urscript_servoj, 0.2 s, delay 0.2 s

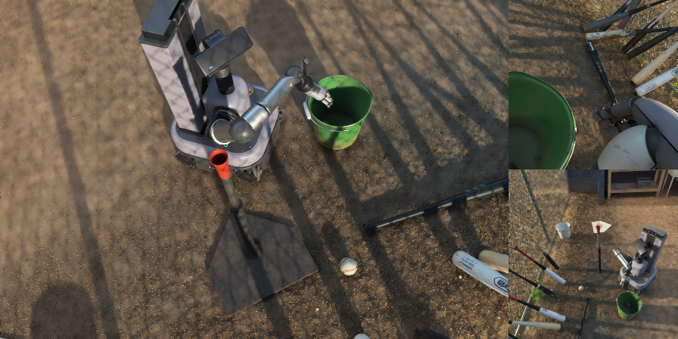R joints 146 25 73 106 -70 -70 96, 423 75 438, -5 33 -94, 98 -18 -11, 81, tips 12 -10 103, 18 89 104, 3 90 106, -11 90 102. Torso joints 16. Camera 696 -1018 2029, -23 39 -89, 94 33 -10
servoj([2.5409, 0.4279, 1.2783, 1.8463, -1.2298, -1.2133, 1.6788])
rq_move(0)
set_thumb([0.012, -0.010, 0.103])
set_index([0.018, 0.089, 0.104])
set_middle([0.003, 0.090, 0.106])
set_ring([-0.011, 0.090, 0.102])
set_torso([0.016])

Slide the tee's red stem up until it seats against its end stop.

servoj([2.7215, 0.7158, 1.3274, 1.9405, -1.2461, -1.3126, 1.6845])
